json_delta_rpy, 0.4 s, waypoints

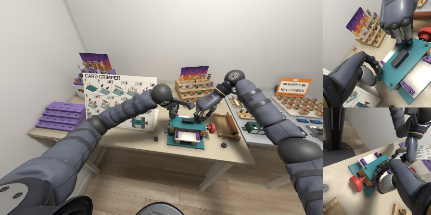R 543 -92 114, 0 0 -100, -53 85 0, 17, tips 16 30 124, 23 61 124, 6 63 124, -9 40 61, -21 39 56. L 527 60 113, 0 0 -100, -98 20 0, 16, tips 13 -31 124, 23 -63 125, 6 -61 124, -10 -40 61, -21 -39 55. Base. Camera 132 20 521, 72 18 -67, 25 -97 0

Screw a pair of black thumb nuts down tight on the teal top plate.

{"right": {"position": {"x": -0.7, "y": 2.7, "z": -0.3}, "rotation": {"roll": -0.1, "pitch": -0.5, "yaw": -50.7}, "grip": 0.02, "thumb": {"thumb_x": 0.2, "thumb_y": 18.8, "thumb_z": -6.4}, "index": {"index_x": -0.7, "index_y": -5.3, "index_z": -1.5}, "middle": {"middle_x": 0.0, "middle_y": -7.3, "middle_z": -3.0}, "ring": {"ring_x": 0.0, "ring_y": 0.5, "ring_z": -3.3}, "little": {"little_x": -0.3, "little_y": 0.5, "little_z": -2.6}}, "left": {"position": {"x": 2.4, "y": -0.7, "z": 0.2}, "rotation": {"roll": 0.0, "pitch": 0.3, "yaw": -50.1}, "grip": 0.02, "thumb": {"thumb_x": 3.6, "thumb_y": -12.6, "thumb_z": -3.5}, "index": {"index_x": -0.8, "index_y": 5.0, "index_z": -1.6}, "middle": {"middle_x": -0.1, "middle_y": 2.3, "middle_z": -0.6}, "ring": {"ring_x": 0.0, "ring_y": -0.5, "ring_z": -3.3}, "little": {"little_x": -0.3, "little_y": -0.5, "little_z": -2.6}}, "base": {"forward": 0.2, "left": 0.0, "turn_left": 0.0}}
